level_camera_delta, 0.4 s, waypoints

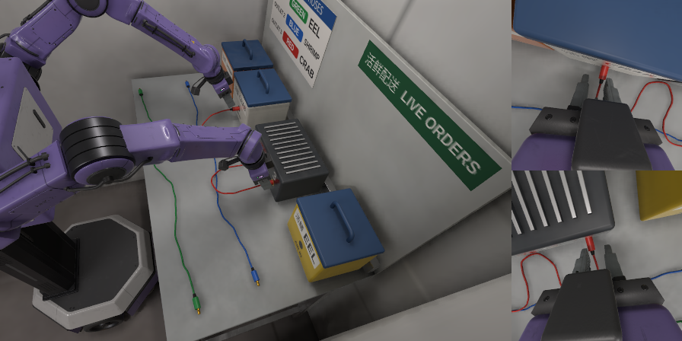R 113 703 491, 39 92 10, 25 0 -97, 30. L -21 705 860, 39 91 17, 39 0 -92, 30. Base. Camera 797, 9 80 60, 99 -12 0

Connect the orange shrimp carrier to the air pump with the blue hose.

R493492412499555499500 L429492560500444500500 B500500500
